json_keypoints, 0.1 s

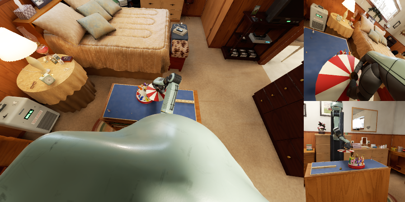R 577 163 975, 0 -1 -100, 41 91 -1, 14, tips 23 31 129, 24 75 131, 8 54 76, -13 52 67. Base. Head 21 62. Camera 69 24 1726, 45 17 -88, 37 -93 0
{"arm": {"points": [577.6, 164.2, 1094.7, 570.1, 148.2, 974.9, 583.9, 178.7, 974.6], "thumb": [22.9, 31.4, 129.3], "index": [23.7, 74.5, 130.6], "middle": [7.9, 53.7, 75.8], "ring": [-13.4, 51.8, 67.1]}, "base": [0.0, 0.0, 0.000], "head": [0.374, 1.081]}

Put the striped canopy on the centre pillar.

{"arm": {"points": [586.7, 213.9, 1098.3, 582.5, 204.9, 978.3, 590.7, 223.1, 978.3], "thumb": [22.3, 33.5, 127.5], "index": [24.7, 68.6, 128.1], "middle": [7.8, 53.2, 76.3], "ring": [-13.5, 51.8, 67.0]}, "base": [0.2, 0.0, 0.000], "head": [0.372, 1.081]}
